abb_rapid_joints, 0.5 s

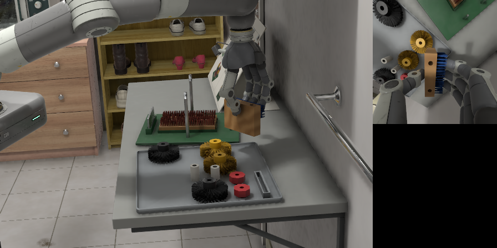R joints 3 65 70 68 -90 98 -35, 659 336 155, 2 1 -100, 45 89 2, 40, tips 0 -32 175, 30 31 178, 0 31 178, -30 31 178. Torso joints 721. Camera 1124 -1166 690, -37 86 -35, 93 37 -5
MoveAbsJ [3.3,64.7,70.2,67.8,-89.5,98.2,-34.9], vmax, fine, tool0;
g_MoveTo 40.2;
Set_thumb [0.0,-32.5,175.0];
Set_index [30.3,31.1,177.7];
Set_middle [0.0,31.0,177.8];
Set_ring [-30.3,31.0,177.6];
Set_torso [720.6];

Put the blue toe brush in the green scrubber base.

MoveAbsJ [0.7,63.2,70.2,65.6,-88.9,101.3,-57.0], vmax, fine, tool0;
g_MoveTo 25.4;
Set_thumb [0.0,-5.6,165.1];
Set_index [30.3,15.5,173.7];
Set_middle [0.0,15.3,173.9];
Set_ring [-30.3,15.4,173.6];
